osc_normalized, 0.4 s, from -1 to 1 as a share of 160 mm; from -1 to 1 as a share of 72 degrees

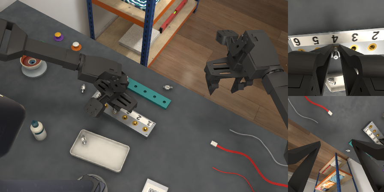R 375 -228 216, -3 5 -100, -58 81 6, 66. L 278 61 37, 3 0 -100, -25 -97 0, 13. Camera -163 -172 882, 52 17 -84, 41 -91 8

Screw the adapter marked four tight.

[0.000, 0.000, 0.000, 0.000, 0.000, 0.000, -1.00, -0.015, -0.011, 0.009, 0.009, 0.003, -0.482, 0.16]
